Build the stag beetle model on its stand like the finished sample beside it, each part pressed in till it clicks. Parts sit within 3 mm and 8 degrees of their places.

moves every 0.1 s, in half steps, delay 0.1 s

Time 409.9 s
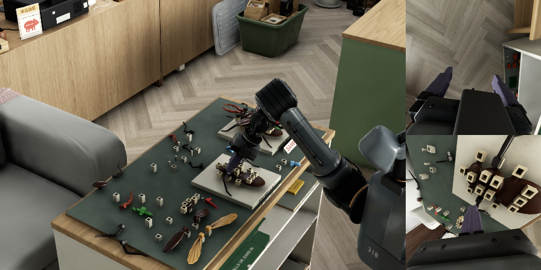C532 R530794657459591494591542504000e553695597 L550854482500600500446500584094e635829476

R497518511509476473500
R499518504505488489500
R500518500
R500522500
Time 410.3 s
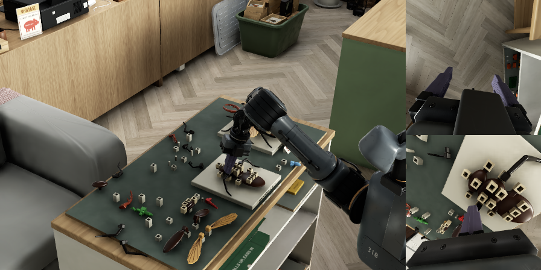C532 R530798659475597495595526520000e549699595 L550854482500600500446500584094e635829476

R499526501
R497532500
R496538499500502500500
hold
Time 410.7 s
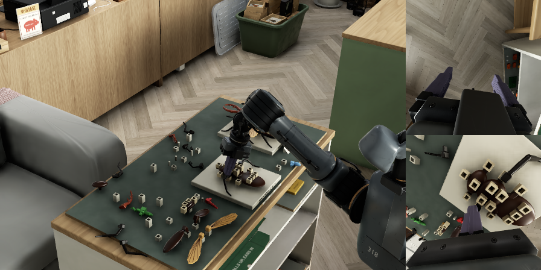C532 R530799659475597495595525520000e548699595 L550854483500600500446500584094e635829476

R497530500
R500516500
R500502500
R500486500
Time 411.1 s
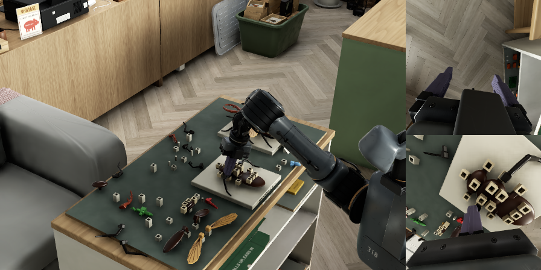C532 R530799659476597495595525520000e548700595 L550854482500600500446500584094e635830476

R500480500
hold
hold
hold
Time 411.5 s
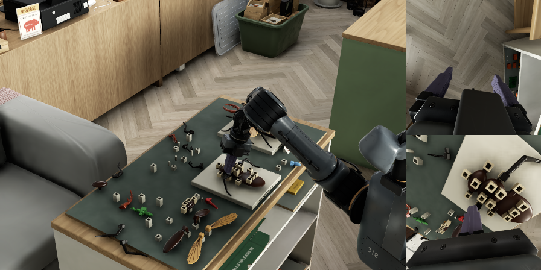C532 R530796659475597495595525519000e549698595 L550854482500600500446500584094e635830476

hold
R497478511504488501517
R492460526514472503500
R482474544523450502500
R477498558528434502500
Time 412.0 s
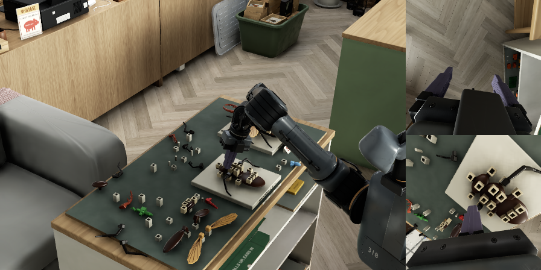C532 R529791663474597498590525535008e549699595 L550854482500600500446500584094e635829476

R476510565533426504500
R474512567534424502500
R474512567535424501500
R474510567537426499500
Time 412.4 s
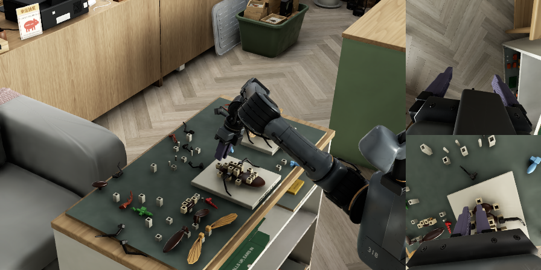C532 R523793677472596506556511582017e544707603 L550854482500600500446500584094e635829476

R474510567537426497500
R473510565535426495500e491532536
R474510564537426494500
R476510565538426492500
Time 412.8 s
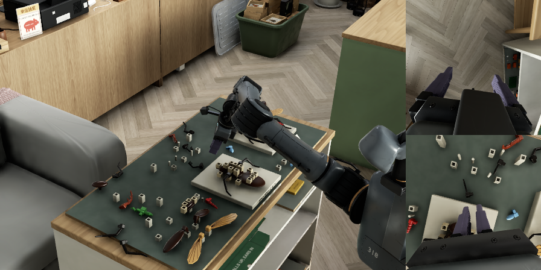C532 R517795692468594515502485599017e542714611 L550854482500600500446500584094e635829476

R476510565538428490500
R474510567539428488500
R474510567541428487500
R476510565539430485500
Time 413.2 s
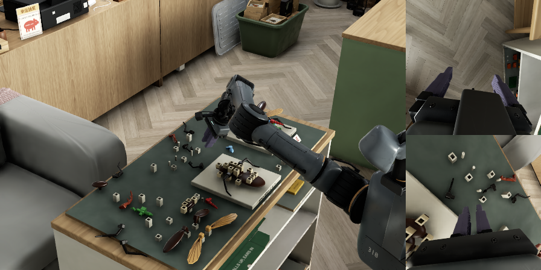C532 R511798706465591524449460576017e540724619 L550854482500600500446500584094e635829476

R474510564539432482500
R474508564541432481500
R473508565542430480500
R474510567542432480500
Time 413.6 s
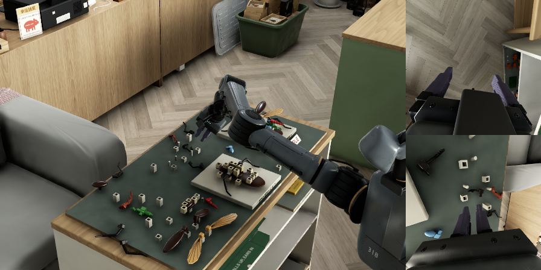C532 R505800721463587532415455525017e542734628 L550854482500600500446500584094e635829476

R476510565542434477500
R474508564543434475500
R473508565545434474500
R474510564543438472500
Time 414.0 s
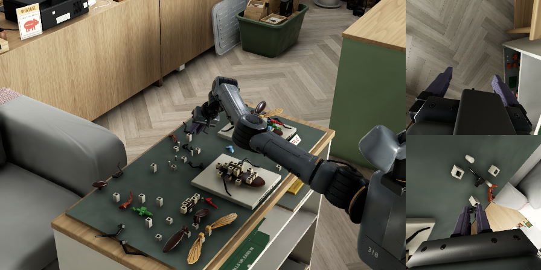C532 R500802735460583540410473466017e547744638 L550854482500600500446500584094e635829476

R477514558541444475500
R480518550534452480500
R489512528520472488500
R499504510
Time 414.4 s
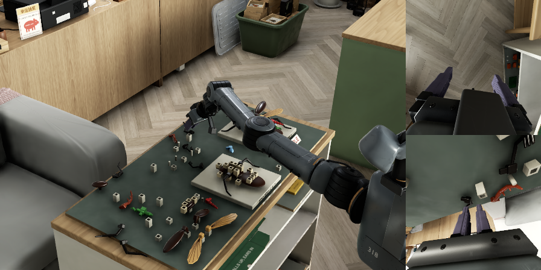C532 R495805747457578546429502430017e557751648 L550854482500600500446500584094e635829476

hold
hold
R493488513504502501500
R489494514503500500500
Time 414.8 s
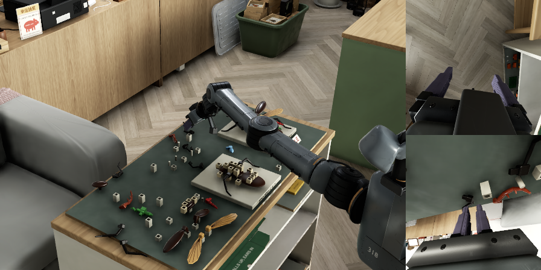C532 R495805747457577546430503429017e558751649 L550854482500600500446500584094e635829476

R494516506499500499500
R496520504499500499500e516510512
R493514504500500497500e497504497 Le500500500
R490514504499500496500e493502496 Le500500500
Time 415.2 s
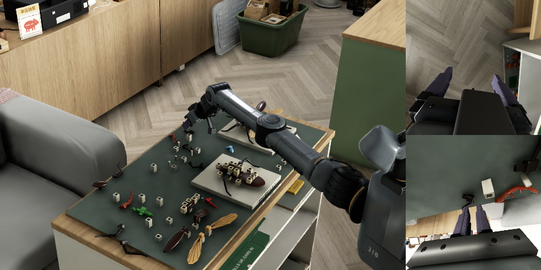C532 R493807749457577548429505429017e563752654 L551854482500600500446500584094e635829476

R490516507496500496500e494508494
R489516511e496502499
R492518511e499504496
R497530500e497508497
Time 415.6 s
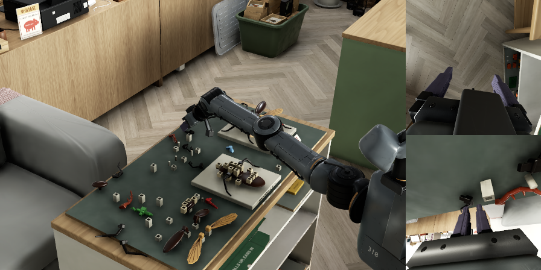C532 R491808752456575550429506430017e562754653 L550854482500600500446500584094e635829476

R503528497e500508497
hold
R500502503
hold
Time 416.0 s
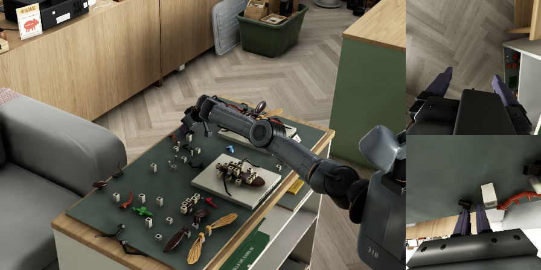C532 R491812751459579546430505429017e562755653 L550854482500600500446500584094e635829476

R501498501500500500483
hold
R500500500
hold
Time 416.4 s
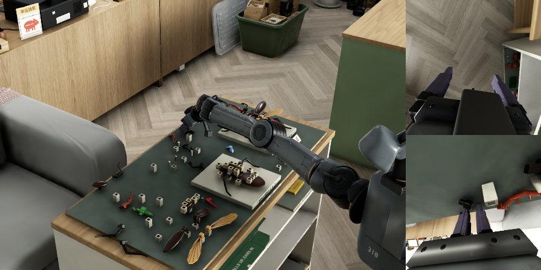C532 R491812751459579546430505429017e562755653 L550854482500600500446500584094e635829476

hold
hold
R500498500
R500490500
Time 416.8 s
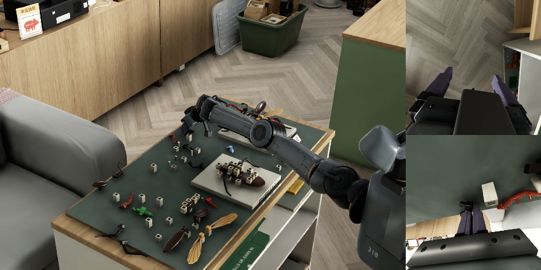C532 R491812751459579546430505429007e562755653 L550854482500600500446500584094e635829476

R500480500e487512490
R500474500e483518486
R499476499e483516489
R500486500e491508494
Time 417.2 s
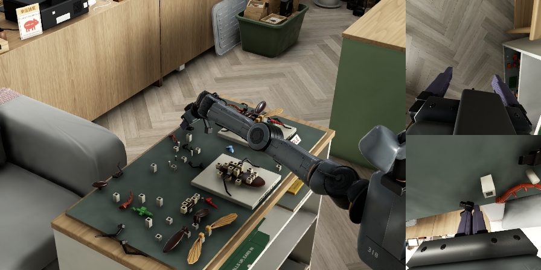C532 R491807751459578546430505429007e559758651 L550854482500600500446500584094e635829476

hold
hold
hold
R513478490501506501500
R526458476503512503500
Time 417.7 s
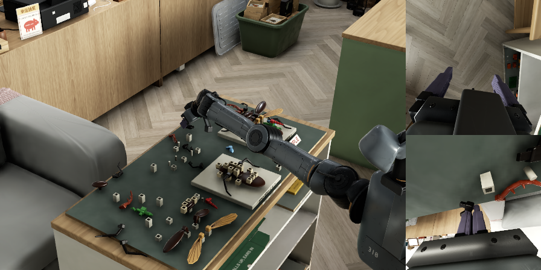C532 R491806751459578547429505430007e557760648 L550854482500600500446500584094e635829476

R536466457501516504500
R547488448500520506500
R556502445500522506500e454560430
R561506442503526506500e459554427
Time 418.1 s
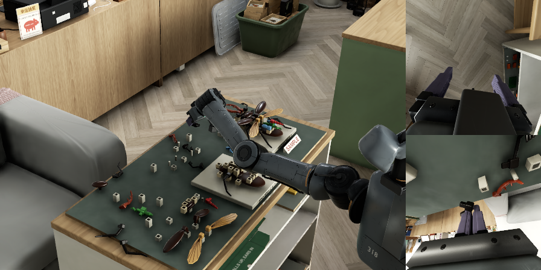C532 R500800742462576553420503439007e544773633 L550854482500600500446500584094e635829476

R567508434502530507500
R558524440500526506500
R535546464500516503500
R515550487
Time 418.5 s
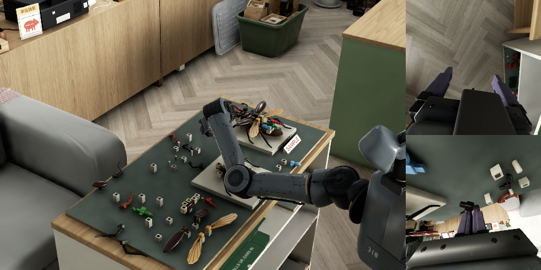C532 R513804730469573561411499455007e540785619 L550854482500600500446500584094e635829476

R506540497
R501526501
hold
hold
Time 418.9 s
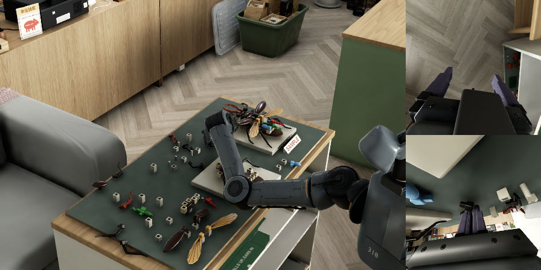C532 R514812729470573561410499456007e540788617 L550854482500600500446500584094e635829476

hold
hold
R500500500500500500510
hold
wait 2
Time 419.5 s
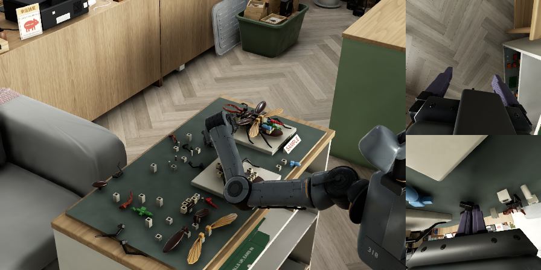C532 R514812729470573561410499456007e540788617 L550854482500600500446500584094e635829476

hold
hold
R503490491
R511472477
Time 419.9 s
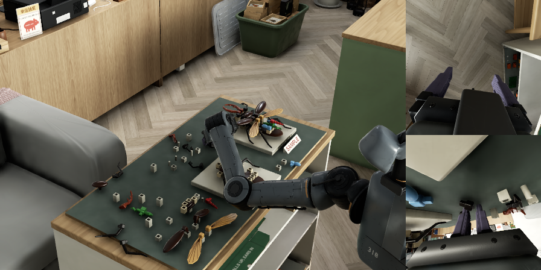C532 R514812729470573561410499456017e540788616 L550854482500600500446500584094e635829476

R512460473499500499500
R508456480494502494500e489458511
R503462491486502489500e486428529
R497480500477500483500e491412538
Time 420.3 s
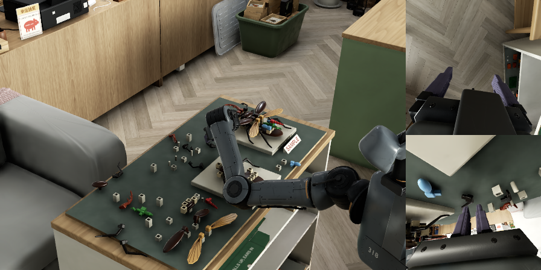C532 R516803724472576559410500457017e538780618 L551854482500600500446500584094e635829476

R499494504474500481500e495396540
R499502504474500481500e503392540
R499514501477500481500e515414542
R499522501480500483500e523440545
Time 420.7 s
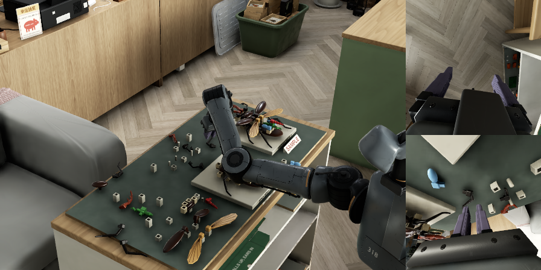C532 R516802725484589544410505457017e538759628 L550854482500600500446500584094e635829476

R499516501489502492500e519470529
Re504488510
R499500499500500500500
hold
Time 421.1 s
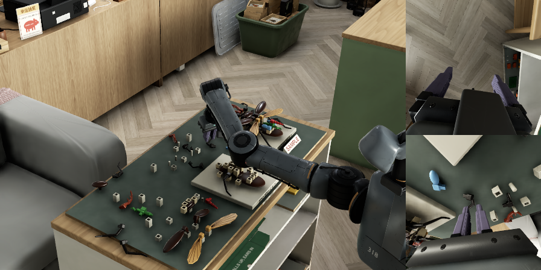C532 R515805725490592537410508457017e541755631 L550854482500600500446500584094e635829476

R499504501
R499516507501498501500
R497528511501498504500e497500494 Le500500500
R497532511e500492497
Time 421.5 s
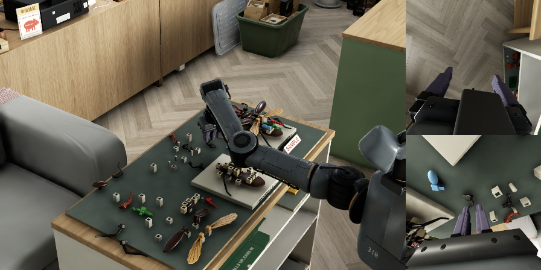C532 R515807726489592538410507456017e541755631 L550854482500600500446500584094e635829476

R496528510e503494500
R497518509e503498503
R497512506
hold
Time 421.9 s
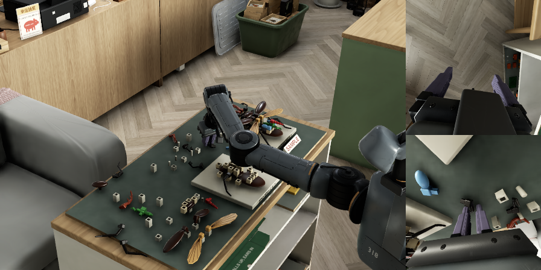C532 R514812728488592538410506456017e541754632 L550854482500600500446500584094e635829476

hold
R500500500500500500483
hold
hold
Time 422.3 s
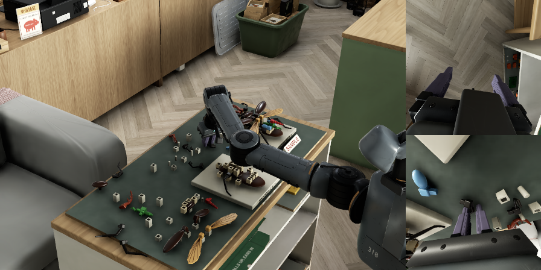C532 R514813728488592538410506456017e541754632 L550854482500600500446500584094e635829476

hold
hold
hold
hold
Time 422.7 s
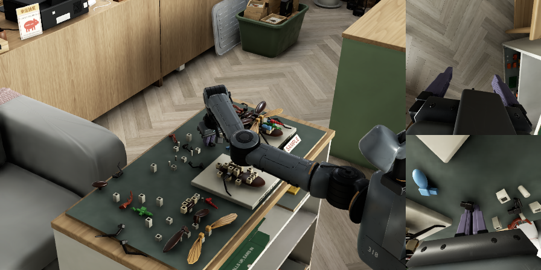C532 R514813728488592538410506456007e541754632 L550854482500600500446500584094e635829476

R499496499
R500488500
R500478500
R500472500
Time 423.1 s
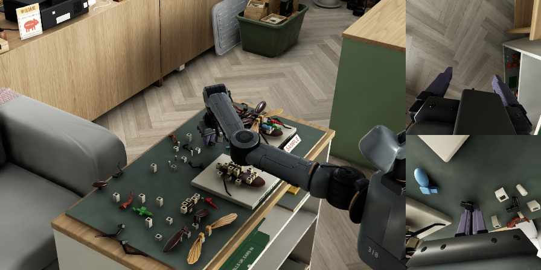C532 R514810728488592538410506456007e542753632 L550854482500600500446500584094e635829476

R500478500e500484494
hold
hold
R497496497500500503500
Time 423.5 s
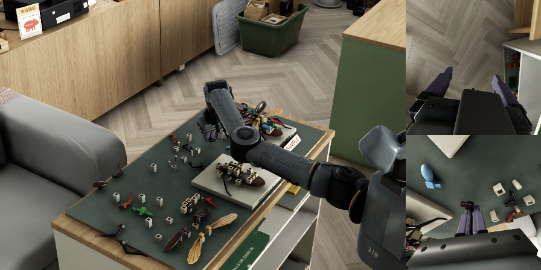C532 R514808728488592538410506456007e542751632 L550854482500600500446500584094e635829476

R479480485499504516500e487478476
R456464468498510528500e477464458
R434466453495514543500
R421476443495514551500
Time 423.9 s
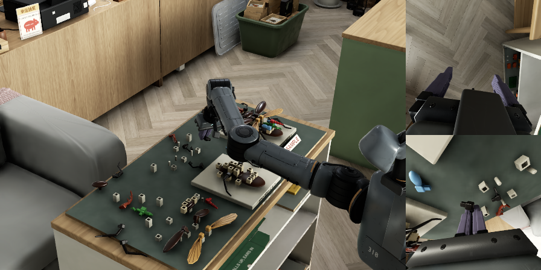C532 R505802722472588537408486462007e537745624 L550854482500600500446500584094e635829476

R418480440495516554500
R418478440494516555500
R418476440494516555500
R420474442495516557500
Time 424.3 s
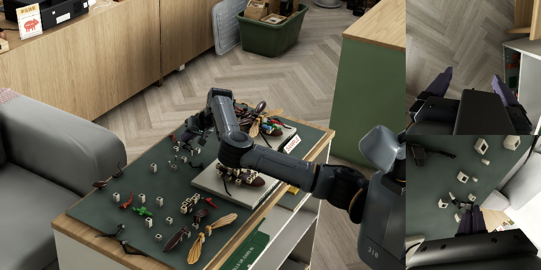C532 R487797708442572539418448474007e531741608 L550854482500600500446500584094e635829476

R421474440495516557500
R423476442495516554500
R426476445494516552500
R431482450497516550500
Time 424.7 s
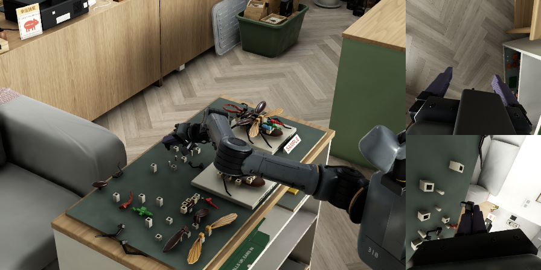C532 R470791696423545545444418486007e529735591 L550854482500600500446500584094e635829476

R450502463498512537500
R470526476499508524500
R489546492e500504514
R497554500500500503500e498514523
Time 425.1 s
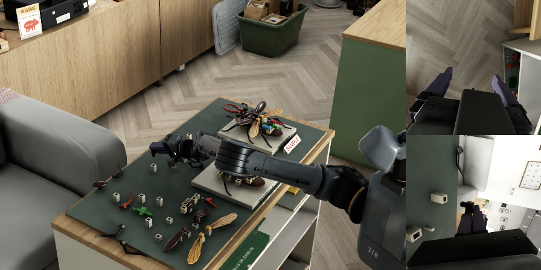C532 R462796689418530550461408490007e529733589 L550854482500600500446500584094e635829476

R501536501
R500512500500500500500
hold
hold
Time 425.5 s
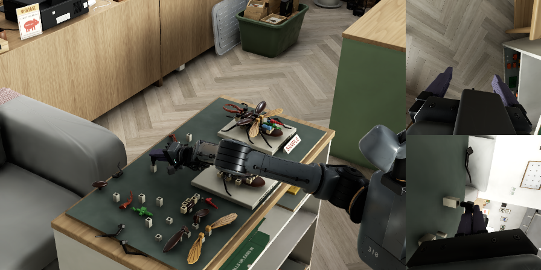C532 R462801689418529549461408491007e529735590 L550854482500600500446500584094e635829476

R500504503501502499500
R500510503504504496500
R501512501503504497500
R500512500
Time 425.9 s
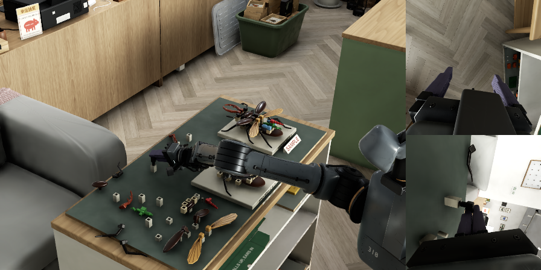C532 R462802690420530551460409490007e529735590 L550854482500600500446500584094e635829476

R500514500
R500512500
R500508500
hold
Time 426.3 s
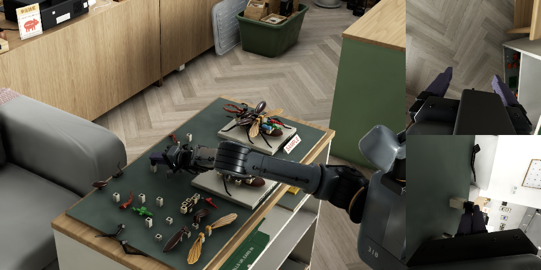C532 R463805690420530552460409490007e528736591 L550854482500600500446500584094e635829476

hold
hold
R500500500500500500510
R500500500500500500509
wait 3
